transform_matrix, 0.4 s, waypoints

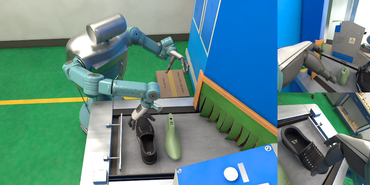R 634 -179 134, 13 20 -97, -52 -82 -24, 96, tips 15 -12 123, 21 106 124, 4 106 125. L 576 168 235, 41 -77 -50, -90 -25 -36, 96, tips 15 12 123, 21 -106 124, 4 -106 125. Camera 1135 -700 1135, -49 49 -73, 73 69 -3
right matrix: 0.845 -0.518 0.129 0.634 -0.534 -0.821 0.203 -0.179 0.000 -0.240 -0.971 0.134; gripper: 0.096; thumb: 0.015 -0.012 0.123; index: 0.021 0.106 0.124; middle: 0.004 0.106 0.125
left matrix: -0.155 -0.898 0.411 0.576 -0.594 -0.247 -0.765 0.168 0.789 -0.363 -0.495 0.235; gripper: 0.096; thumb: 0.015 0.012 0.123; index: 0.021 -0.106 0.124; middle: 0.004 -0.106 0.125

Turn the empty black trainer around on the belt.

right matrix: 0.857 -0.494 0.148 0.665 -0.515 -0.835 0.195 -0.192 0.027 -0.243 -0.970 0.130
left matrix: -0.155 -0.898 0.411 0.576 -0.594 -0.247 -0.765 0.168 0.789 -0.363 -0.495 0.234
